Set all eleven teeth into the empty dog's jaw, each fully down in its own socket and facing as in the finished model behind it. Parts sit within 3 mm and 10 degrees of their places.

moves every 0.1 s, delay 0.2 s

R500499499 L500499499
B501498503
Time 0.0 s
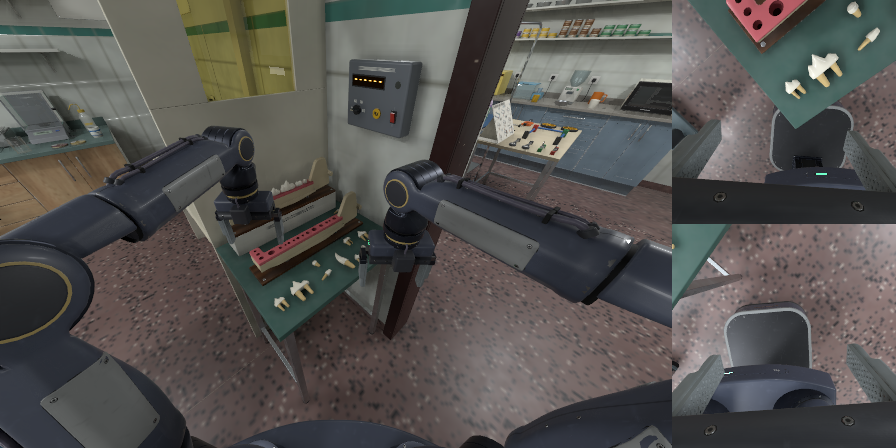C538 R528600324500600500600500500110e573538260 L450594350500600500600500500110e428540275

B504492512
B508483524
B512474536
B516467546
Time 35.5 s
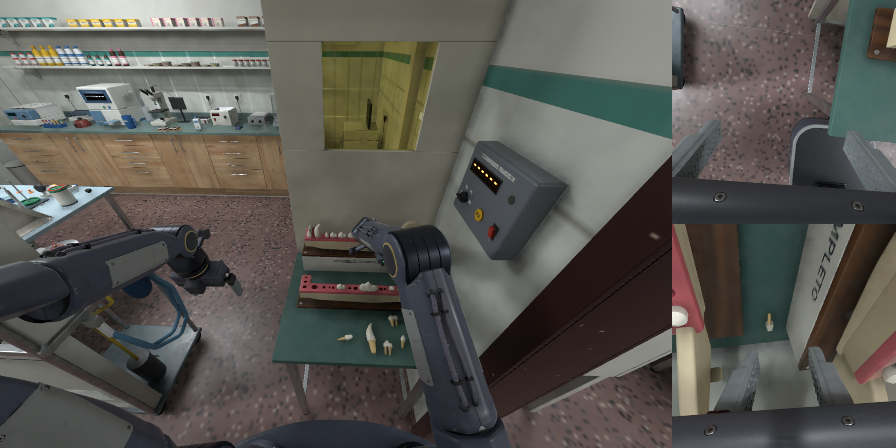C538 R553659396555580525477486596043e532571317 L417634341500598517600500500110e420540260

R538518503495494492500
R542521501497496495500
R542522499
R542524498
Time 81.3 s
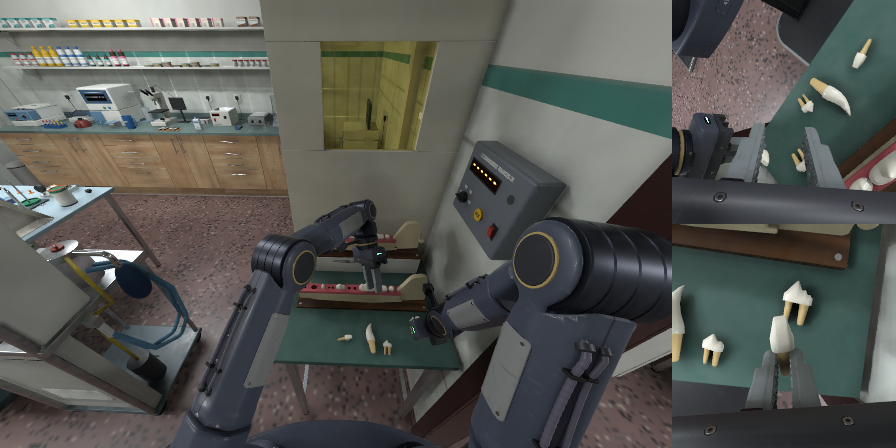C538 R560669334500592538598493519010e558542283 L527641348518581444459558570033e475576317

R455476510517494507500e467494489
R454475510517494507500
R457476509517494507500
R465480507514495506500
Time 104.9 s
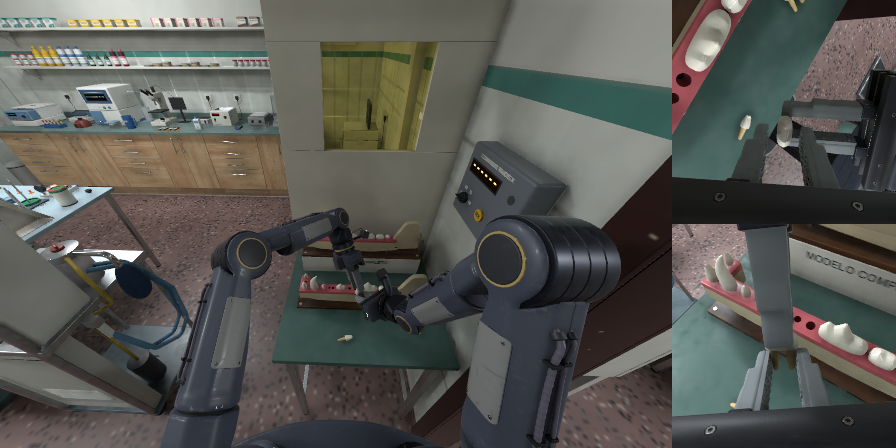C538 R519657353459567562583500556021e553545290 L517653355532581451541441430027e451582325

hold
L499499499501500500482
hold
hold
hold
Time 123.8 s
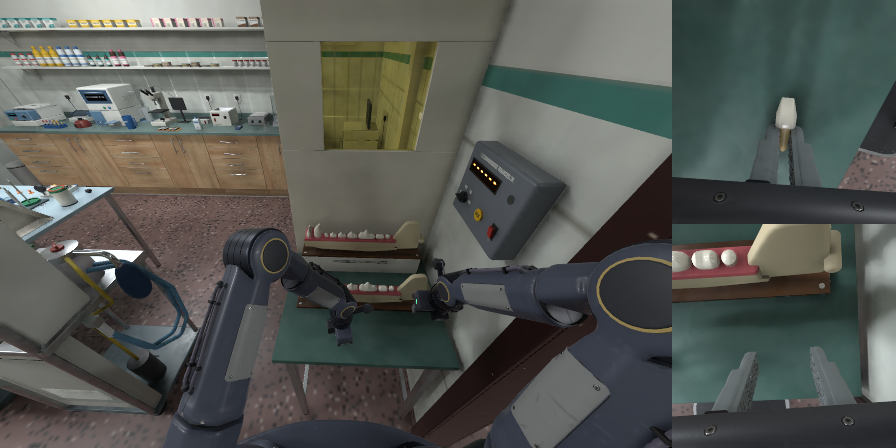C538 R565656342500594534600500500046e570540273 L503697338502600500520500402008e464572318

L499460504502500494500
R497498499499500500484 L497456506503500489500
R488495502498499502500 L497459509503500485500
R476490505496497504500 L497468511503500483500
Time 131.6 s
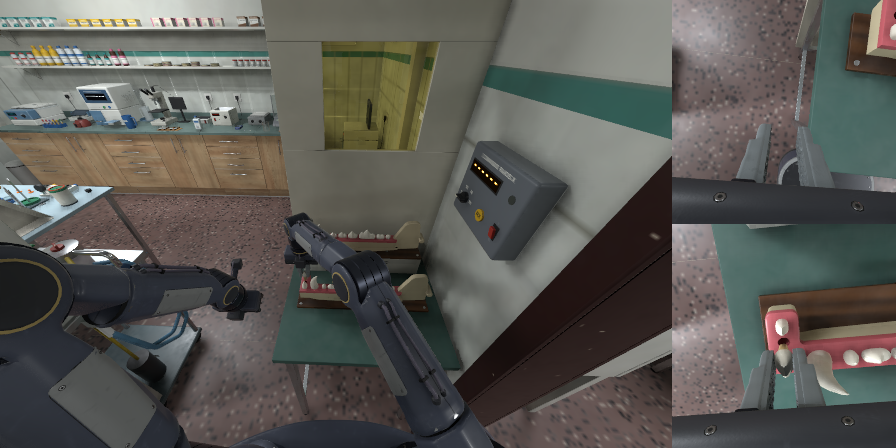C538 R470665381500600500600500497015e511588317 L435657342500594534600500500022e424541272

R501512498499500500500
R501517498
R501518499
R501515499
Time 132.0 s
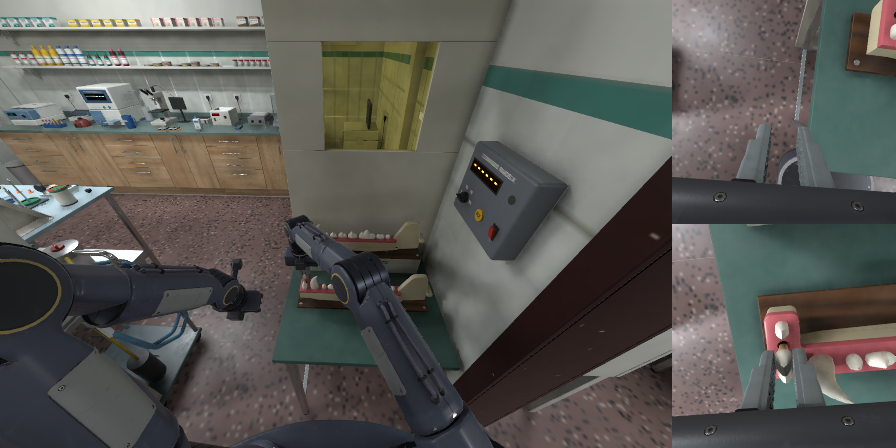C538 R470669381500600499600500496015e511590318 L435657342500594534600500500022e424541272

R501511498501500500515
R501505499501500500507
R501501499
hold
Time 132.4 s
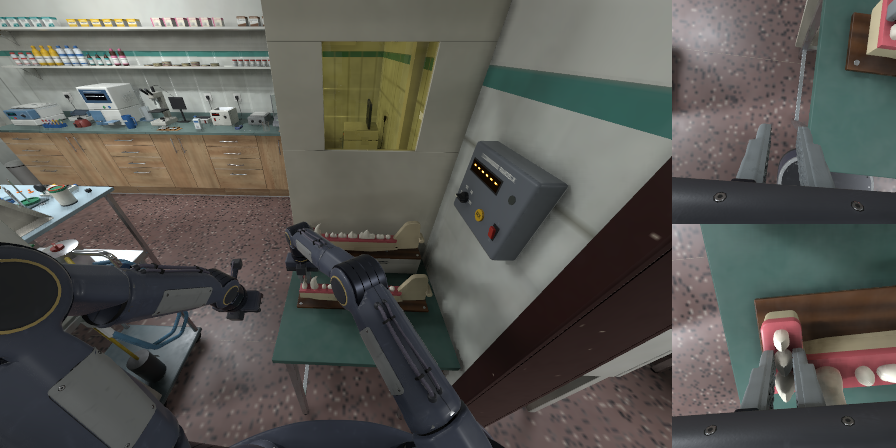C538 R470674381501600500600499497023e510592318 L435656342500594534600500500022e424541272

hold
hold
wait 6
R501485499
R501471499
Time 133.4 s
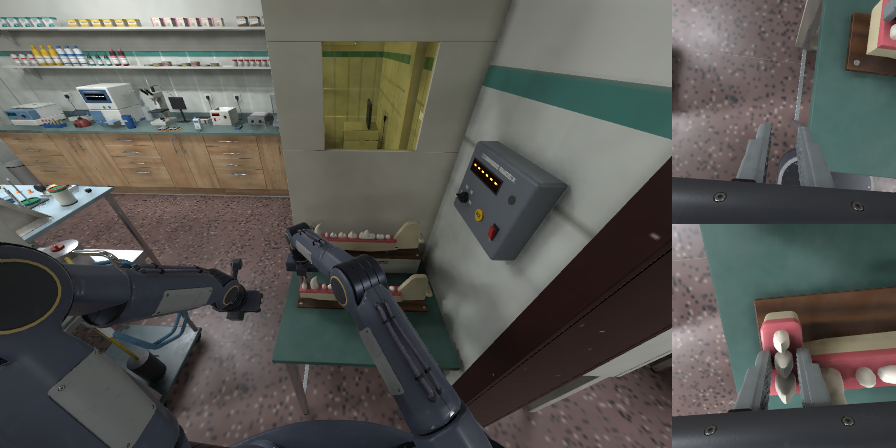C538 R470675381501600500600499496022e510592318 L435657342500594534600500500022e424541272

R502461498
R507461496500500500538
R523464492
R540468486499499500500
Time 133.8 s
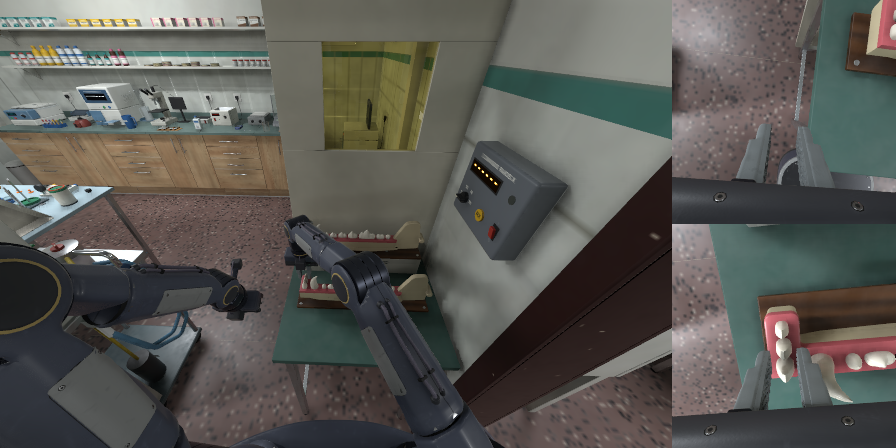C538 R470663381500600500600500497022e512585316 L435657342500594534600500500022e424541272

R550471482
R552472482
R552473482500500500500
R552475483
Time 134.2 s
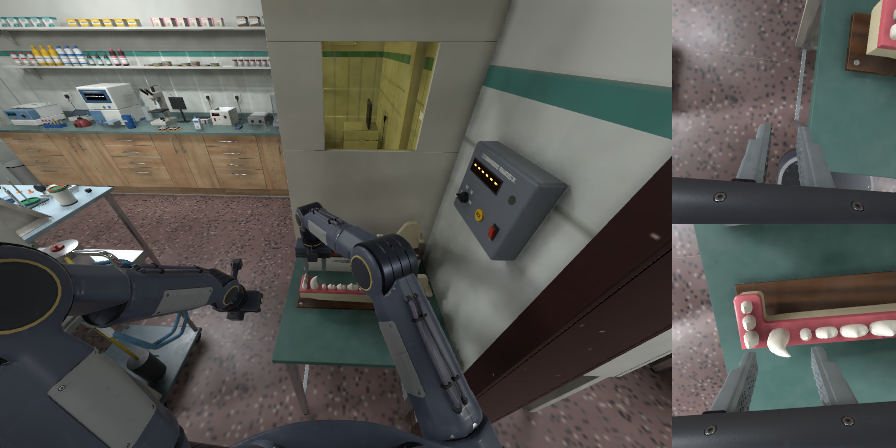C538 R486650376500600499600500498060e525566310 L435657342500594534600500500022e424541272

R553479483500499500500
R555484483
R557490484
R558496486
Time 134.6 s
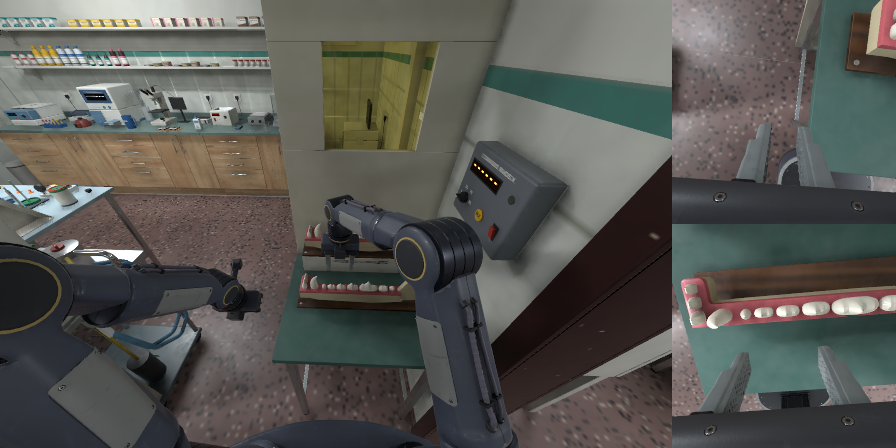C538 R507641369500600500600500498060e540553301 L435657342500594534600500500022e424541272

R558504488
R559511489500499500500
R557516490
R556520491
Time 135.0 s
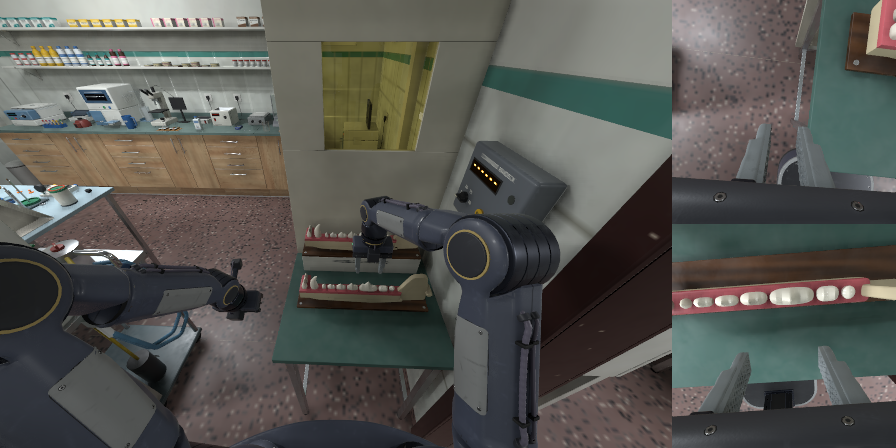C538 R531641364500600500600500499060e553548296 L435656342500594534600500500022e424541272

R554522492
R552521492
R544518493
R532513495500499500500
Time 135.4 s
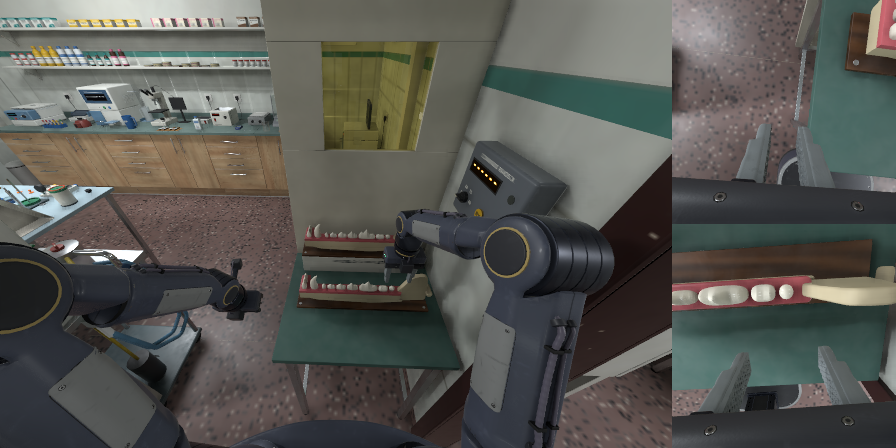C538 R553649361499600500600501499060e563549295 L435656342500594534600500500022e424541272

R517506497 L500499499
R506501498
hold
hold
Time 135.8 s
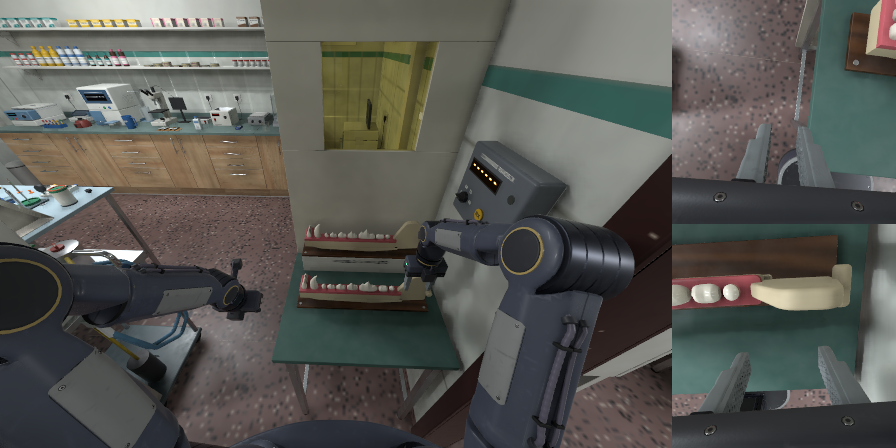C538 R565654359499600500600501500060e566550295 L435656342500594534600500500022e424541272

hold
hold
R500500499
hold
R499500499
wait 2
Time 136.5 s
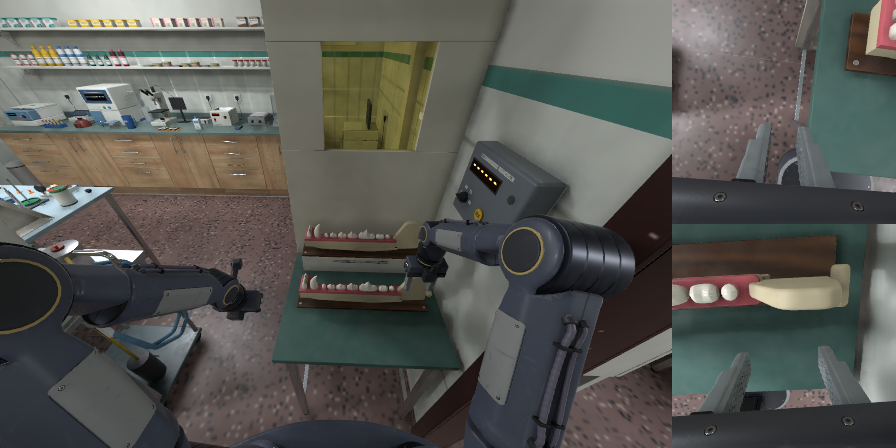C538 R564654359499600500600501500060e566550295 L435656342500594534600500500022e424541272

hold
hold
hold
hold
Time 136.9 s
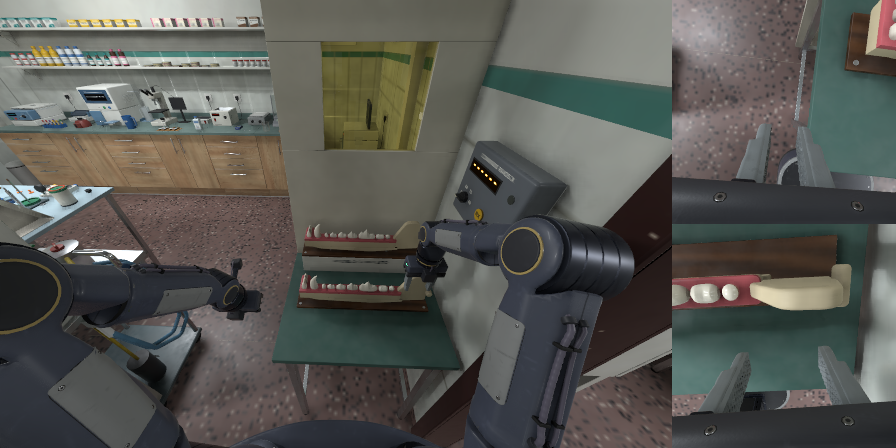C538 R564654359499600500600501500060e566550296 L435656342500594534600500500022e424541272

hold
hold
hold
hold
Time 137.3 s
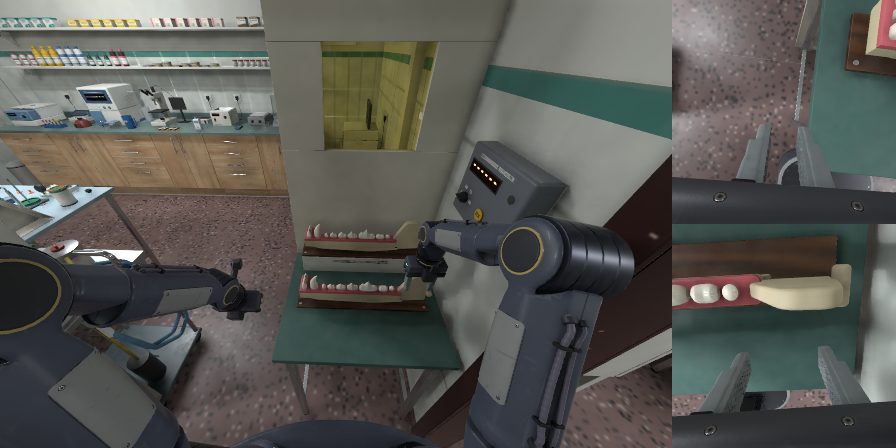C538 R564654359499600500600501500060e566550296 L435656342500594534600500500022e424541272

done
